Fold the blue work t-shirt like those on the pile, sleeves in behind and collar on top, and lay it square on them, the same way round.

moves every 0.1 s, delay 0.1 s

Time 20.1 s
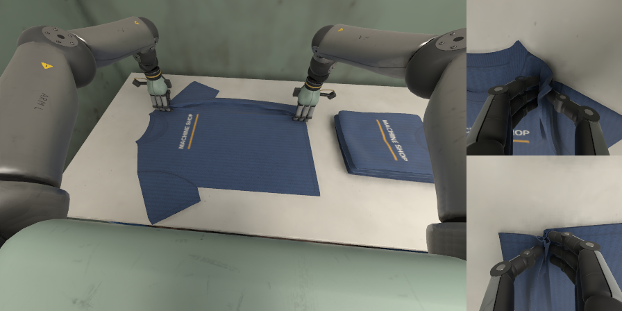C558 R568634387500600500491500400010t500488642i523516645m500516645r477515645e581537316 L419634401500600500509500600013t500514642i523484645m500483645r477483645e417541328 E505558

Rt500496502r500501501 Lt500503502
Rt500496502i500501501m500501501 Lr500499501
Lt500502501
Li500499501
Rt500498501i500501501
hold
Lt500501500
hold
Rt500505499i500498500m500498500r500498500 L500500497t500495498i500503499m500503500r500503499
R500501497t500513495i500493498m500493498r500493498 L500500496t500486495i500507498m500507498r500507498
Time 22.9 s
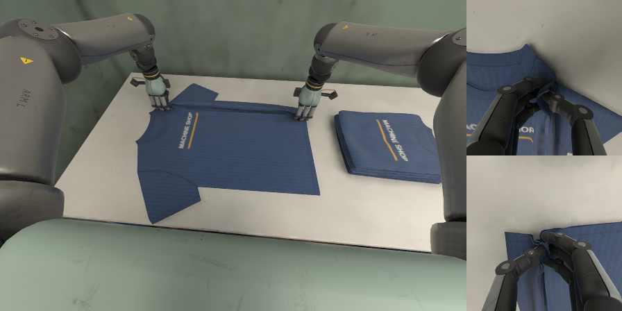C558 R567630384500600500491500400001t500494642i523505644m500513647r477503643e584534314 L419630398500600500509500600002t500505641i523495644m500486647r477495644e411537325 E505558

R500481492m500484494 L499480491
R500481490t500516491i500493497r500495498 L499481489i500507497r500507497
R500481488 L499481487m500517493
R499480486 L499479486t500484491
R499480483 L499479483i500507497
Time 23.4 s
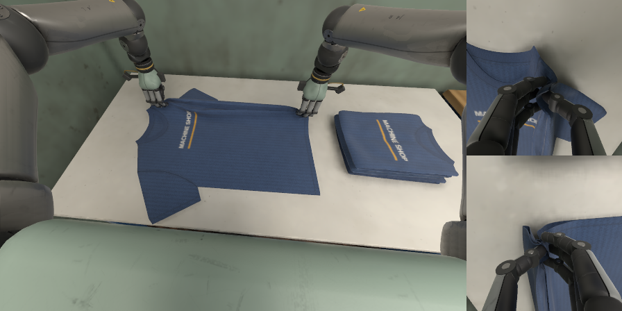C558 R567620379500600500491500400001t500494642i523504644m500513647r477503644e590527310 L419620393500600500509500600002t500505641i523495644m500486647r477496644e404529321 E505558

R499479482 L498480481
R499479480 L498479480
R499479478e510485489 L498479478m500518493e486483487
R499480477e508480487 L498479476e486482485
R499479476e508482487 L498478476e486485485
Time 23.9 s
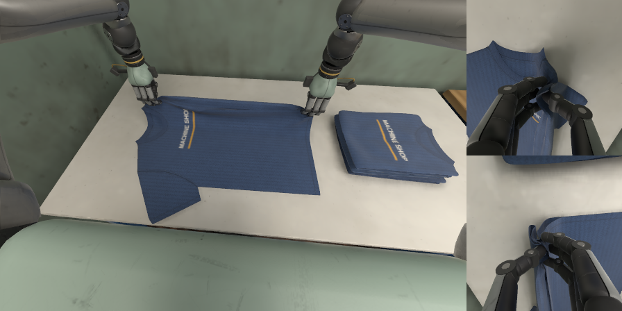C558 R566610370500600500491500400001t500494642i523504644m500513647r477503644e596520305 L418610383500600500509500600002t500505641i523496644m500486648r477496644e395523315 E505558

R499478476e509484487 L497478476e488484485
R499479476e506481486 L498479476500500500500e490483484
R499479477e505481485 L498478476e489486484
R498478477 L498477477e491486485
R499478478 L498478478e494483485
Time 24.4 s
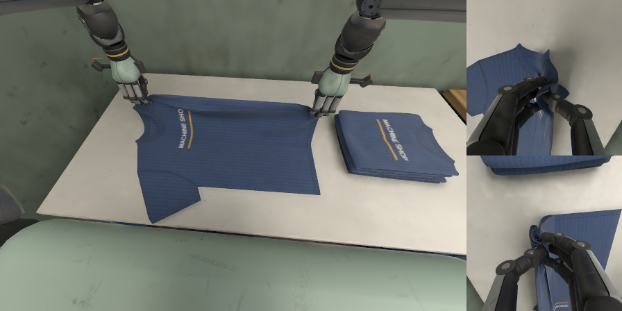C558 R565599358500600501491501400001t500494642i523504644m500513647r477503644e602509296 L417598371500600500509500600002t500505641i523496644m500486648r477496644e387513305 E505558

R499478479e503483485 L498478478i500507497e494484485
R499479479e501481485 L498478478e496484484
R499478479 L498478478e497484484
R499479479e503487485 L498479479e496488485
R499480480e500483485 L499480480r500507497e496488486
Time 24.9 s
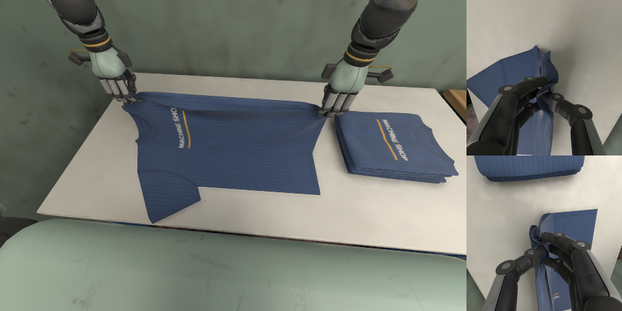C558 R564587347500600501491501400001t500494642i523504644m500513647r477503644e606501287 L416587360500600500509500600002t500505641i523496644m500486648r477496644e382504295 E505558

R499481481e500485485 L498481481e499486485
R499482481 L498481481e498488485
R500483482 L498482482e497492488
R500483484 L499483483
R499485485e499491489 L499485485
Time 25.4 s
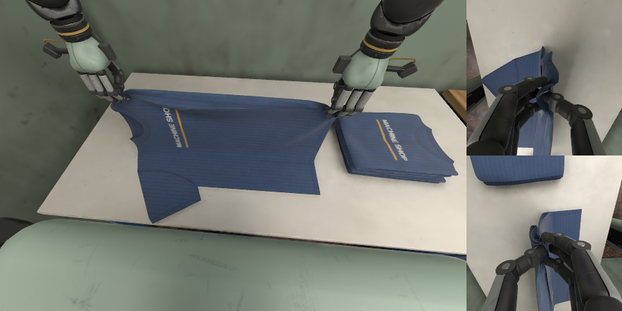C558 R564578337500600500491500400001t500494642i523504644m500513647r477503644e608495278 L415578350500600500509500600002t500505641i523496644m500486648r477496644e379499286 E505558

R499486486e496487487 L499486486
R500487487e496489488 L498487487
R500489488 L499489488
R500493492 L500493492
hold
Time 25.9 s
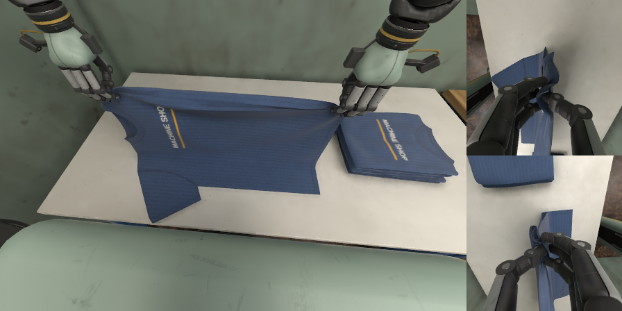C558 R563571331500600500491500400001t500494642i523504644m500513647r477503644e608489271 L414571344500600500509500600002t500505641i523496644m500486648r477496644e377496280 E505558

L500499499
hold
hold
hold
hold
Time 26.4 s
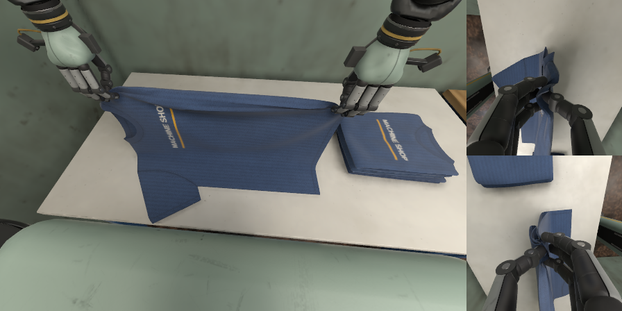C558 R563571331500600500491500400001t500494642i523504644m500513647r477503644e608489270 L414571343500600500509500600002t500505641i523496644m500486648r477496644e377496279 E505558

R501498499
hold
hold
hold
hold
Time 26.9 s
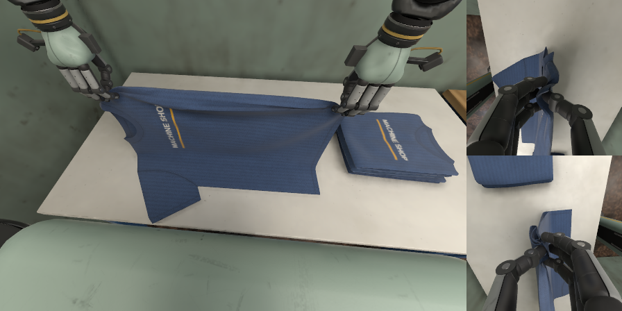C558 R563570331500600500491500400001t500494642i523504644m500513647r477503644e608489270 L414571343500600500509500600002t500505641i523496644m500486648r477496644e377496279 E505558

hold
hold
hold
hold
hold
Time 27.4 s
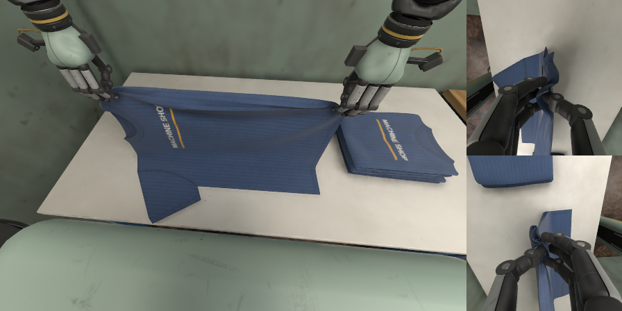C558 R563570331500600500491500400001t500494642i523504644m500513647r477503644e608489270 L414571343500600500509500600002t500505641i523496644m500486648r477496644e377496279 E505558

hold
hold
hold
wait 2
R500506496 L500505497
R500512495 L500511495
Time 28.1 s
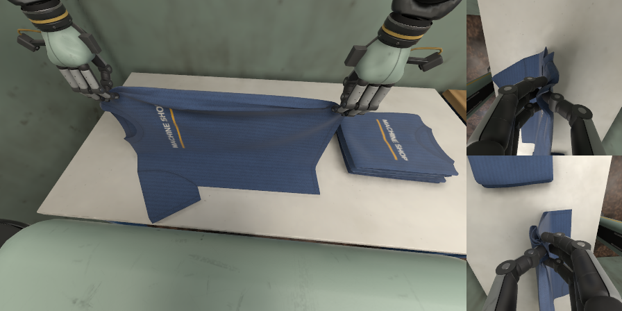C558 R563571331500600500491500400001t500494642i523504644m500513647r477503644e608490271 L414571343500600500509500600002t500505641i523496644m500486648r477496644e377496279 E505558

R501514495 L500514495e496504500
R501514496 L499514496
R501515496 L499514497
R500515497 L500515498
R500514498 L500514498
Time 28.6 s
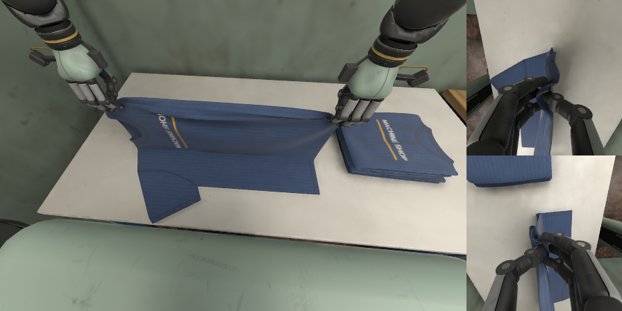C558 R563579329500600500491500400001t500494642i523504644m500513647r477503644e611494272 L414579342500600500509500600002t500505641i523496644m500486648r477496644e374500280 E505558

R501515498 L500514498
R501515498 L500514499
R500514500 L500514500
R501514503e498503507 L500514502
R501513505 L500514505
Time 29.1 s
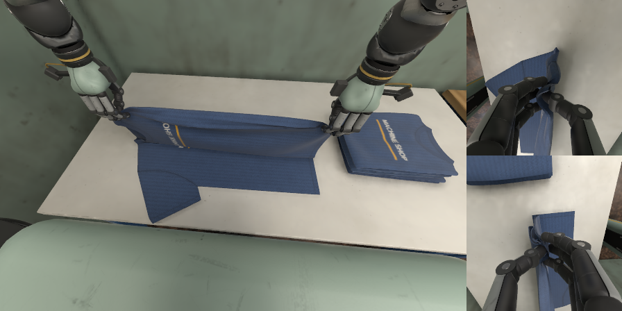C558 R563587329500600500491500400001t500494642i523504644m500513647r477503644e612497275 L414587342500600499509500600002t500505641i523496644m500486648r477496644e373503281 E505558

R501513508 L501513509
R502513511 L501513512
R502513514 L502513514
R502513516e496511516 L502512515
R502513516e498516517 L502512516
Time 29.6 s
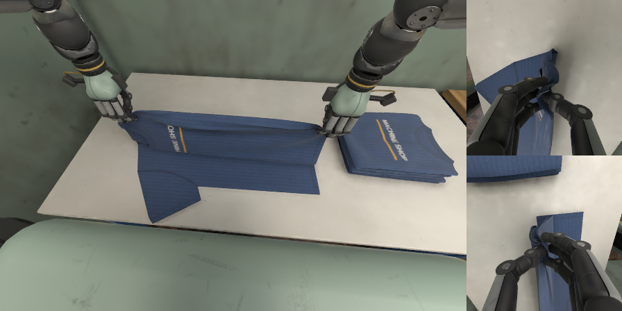C558 R564595336500600500491500400001t500494642i523504644m500513647r477503644e610500282 L414596348500600499509501600002t500505641i523496644m500486648r477496644e376505288 E505558

R502513517 L502513516e507510517
R502513516 L502513516e507511518
R502514515 L501513515
R502514514r500495497 L501513514
R502514513e496514514 L501513513e507510515
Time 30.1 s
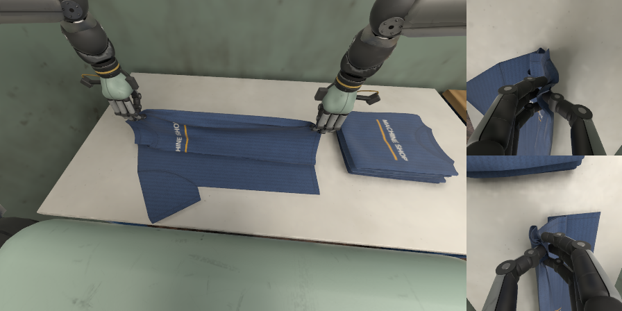C558 R565603345500600500491500400001t500494642i523504644m500513647r477503644e607506289 L415603357500600499509501600002t500505641i523496644m500486648r477496644e380509296 E505558

R501514513e498519515 L502514513e506514515
R502514513t500517491r500495498 L501515513e507513515
R502515513 L501514513e508510514
R502514513 L501513513e508512514
R502514513t500517490m500483494r500494497 L502514513e507515514
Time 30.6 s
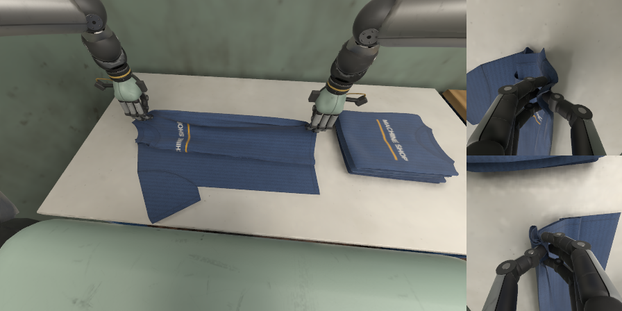C558 R565610352500600500491500400001t500495642i523504644m500513647r477503644e606512294 L415611364500600499509501600002t500505641i523496644m500486648r477496644e382514302 E505558

R501514513i500493497 L502514513e509513514
R501513514e493515513 L501513514e511510514
R502512514e495519513 L501512514
R502512514e493516512 L502512514
R502513514 L502512514e512513514
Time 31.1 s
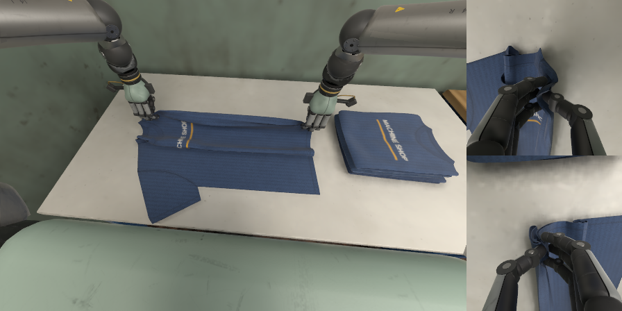C558 R566618360500600500491500400001t500495642i523504644m500513647r477503644e602518300 L416618372500600500509500600002t500505641i523496644m500486648r477496644e387520308 E505558

R502513514 L502512514e511517514
R501511515 L501512514e513515514
R501511515 L501510515
R502509515 L502509515
R502508515e488514511 L502508514
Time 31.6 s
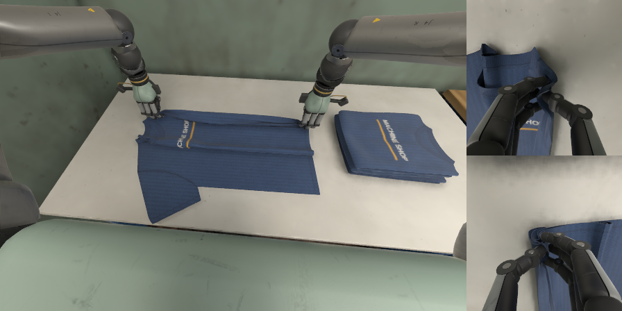C558 R567626369500600500491500400001t500495642i523504644m500513647r477503644e596525307 L417626382500600500509500600002t500505641i523496644m500486648r477496644e394527316 E505558

R502506515e489517511 L501506515
R502506514 L502505515e517514512
R502505514 L502504514e517516512
R502504515 L501504514
R501503515 L502503514
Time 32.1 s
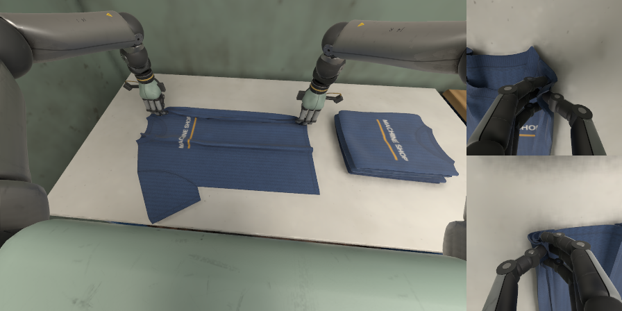C558 R568629377500600500491500400001t500495642i523504644m500513647r477503644e591530311 L418629390500600500509500600002t500505641i523496644m500486648r477496644e400532320 E505558

R502503514 L502503514
R502502514 L501502514
R502502514 L501502514
R502501514 L501502513
R502501513 L501501512500499500500
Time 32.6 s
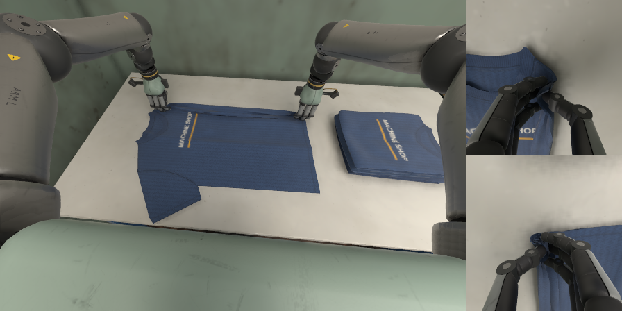C558 R568631386500600500491500400001t500495642i523504644m500513647r477503644e580535316 L418631399500600500509500600002t500505641i523496644m500486648r477496644e414538326 E505558

R501501511 L502500511
R501500506 L502498507
L501498501
hold
hold
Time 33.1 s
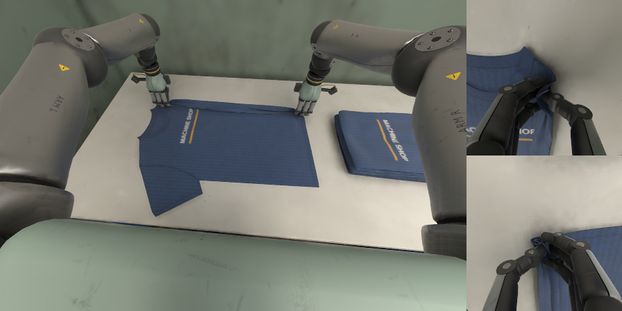C558 R569631391500600500491500400001t500495642i523504644m500513647r477503644e575537317 L419631404500600500508500600002t500505641i523496644m500486648r477496644e422542328 E505558

hold
hold
R501500498
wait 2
R500500499t500513493i500497499m500487495r500498499 L501499498t500488493i500503498m500514494r500503498
R501500500t500493501i500514503m500504499r500514503 L501499499t500508501i500487502m500497498r500487502
R501500501501500500500t500470503i500531503m500517500r500530504 L501499500501500500500t500531504i500470503m500483500r500474503
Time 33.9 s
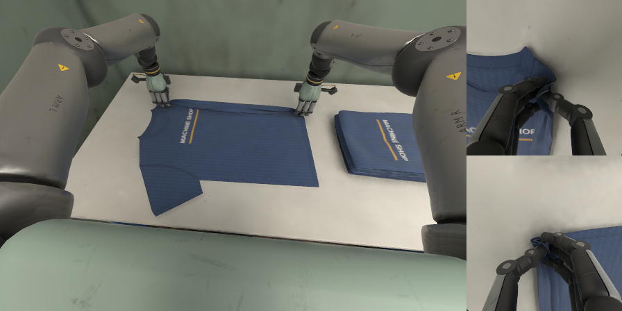C558 R569631391500600500491500400001t500495642i523504644m500513647r477503644e575537317 L419631404500600500508500600002t500505641i523495644m500486648r477495644e422542329 E505558

R500499501502500500500t500462503i500536502m500524500r500535503 L500499500502500500500t500538504i500464502m500476500r500469503
R500499501502500500500t500466502i500527500m500525500 L500499500503500500500t500534502m500478500r500476501
R500498502503500500500m500525498r500519499 L501499501503500500500t500520500i500485499m500483499r500482499
R500499503t500491499m500520497r500514498 L500498502502500500500t500509499m500491499r500490499
R501499503502500500500m500514497r500510498 L501498503502500500500
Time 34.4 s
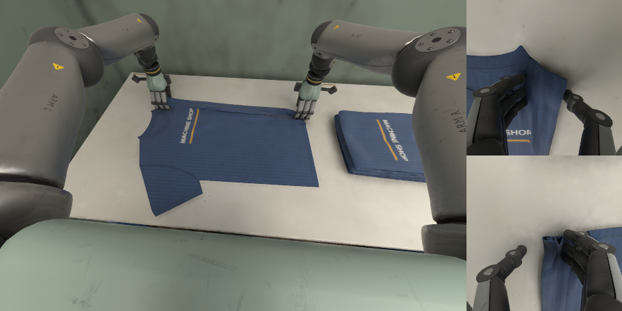C558 R569631393500600503491503400064t500459645i523541647m500540647r477539647e576537317 L419632406500600503508497600062t500541645i523459647m500462647r477462647e420542328 E505558

R501499504503500499500m500501500r500502500e498508502 L501498503503500500500
R501497505504500499500m500493502r500497501 L501498503504500500500
R501498504504500500500m500491502r500496501 L501497504504500499500
R501498504504500500500 L501498504504500499500
R501498505504500500500m500496500 L500498504504500500500
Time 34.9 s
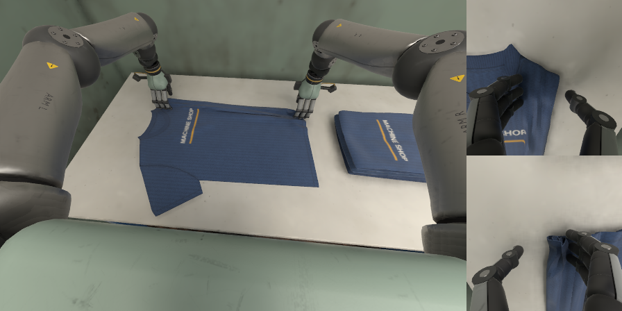C558 R569631396501600509492509401072t500456645i523543647m500545647r477544647e578538317 L419631409501600509508491599070t500544645i523457647m500457646r477457647e418541328 E505558

R501497505504500500500m500497500 L501497504504500500500
R501496505503500499500m500497500 L501496504503500500500
R501495505503500499500 L501495504503500500500
R500494504503500500500m500499500 L501494504503500499500
R501493503503500500500m500501500 L500492503503500499500
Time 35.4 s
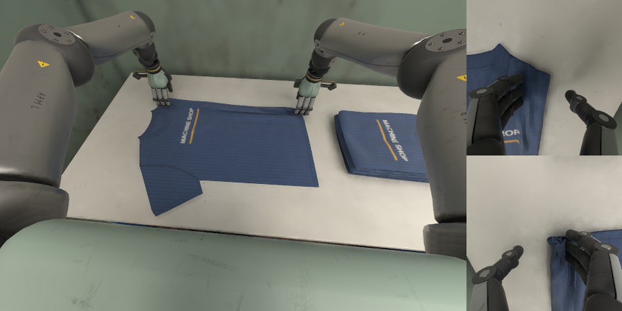C558 R570630400502599515492515401068t500456645i523543647m500542647r477543647e579538316 L420630413501599515508485598070t500544645i523457647m500457646r477457647e416540327 E505558

R501490502503500500500 L501490502503500500500
R500488501503500500500 L501488500
R500484498 L500484497501500500500
R500480495 L500479494e495494498
R500476490499500500500 L499476489e494491497
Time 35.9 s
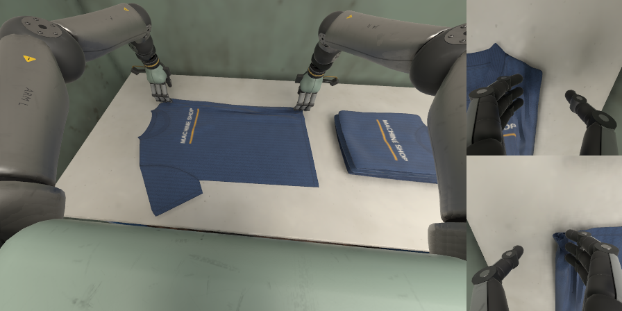C558 R570623401502598519492519402069t500456645i523543647m500543647r477543647e582533315 L420623414502598519508481598070t500544645i523457647m500457646r477457647e412536326 E505558

R499476487498500500500 L499476486498500500500e496490497
R499483490 L500483490
hold
L500500498
hold
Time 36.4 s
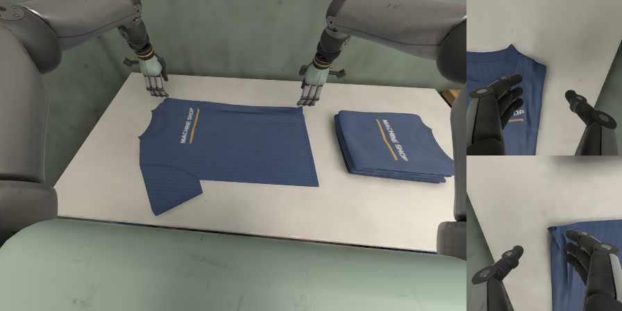C558 R569615398502598518492518402069t500456645i523543647m500543647r477543647e584528313 L420615411502598518508482598070t500545645i523457647m500457646r477457647e410532325 E505558

hold
hold
hold
R500498498
L501499498
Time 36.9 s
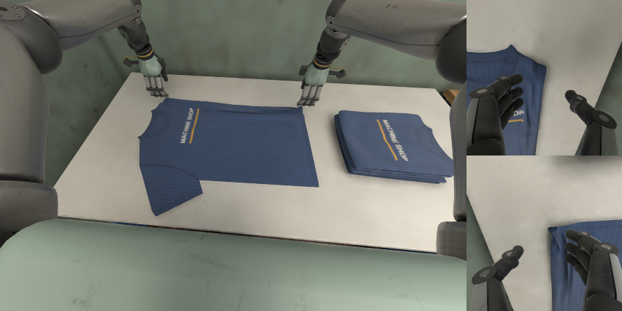C558 R569615398502598517492518402069t500456645i523543647m500543647r477543647e584528313 L419615411502598517508483598070t500545645i523457647m500457646r477457647e410532324 E505558

hold
hold
hold
R500499491499500500500t500504500i500497500m500496500r500497500 L499498491t500496500i500504500m500504500r500504500
R499499484t500505500i500495500m500495500r500495500 L499499483499500500500t500495500i500505500m500505500r500505500
R498498480499500500500t500505500m500495500 L498498478498500500500t500495500i500505500m500505500r500505500
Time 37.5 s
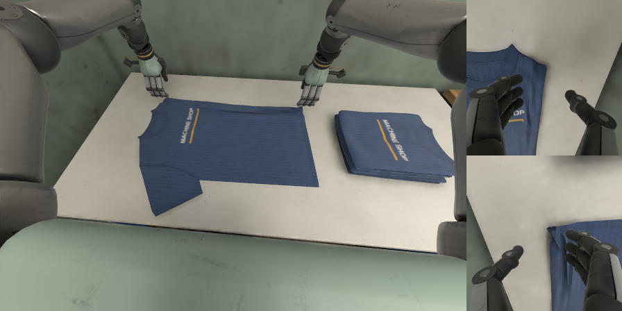C558 R569615396502599517492517402068t500456645i523543647m500542647r477543647e584528312 L419615409502599517508483598069t500544645i523457647m500458646r477458647e408531323 E505558

R499498478498500501500t500504500i500496500m500496500r500495500 L498498476t500497500i500501500m500501500r500501500
R498499475498500501500t500507500i500497500m500497500 L498499474498500501500t500489499i500505500m500505500r500505500
R498500473498500500500t500501500i500499500m500499500r500499500 L498500473497500501500t500498500i500502500m500502500r500502500
R498500472497500500500t500504500i500497500m500497500r500497500 L498499471497500500500t500492500i500505500m500505500r500505500
R498500472497500501500t500499500i500499500m500499500r500499500 L497499469497500500500t500503500i500501500m500500501r500500499
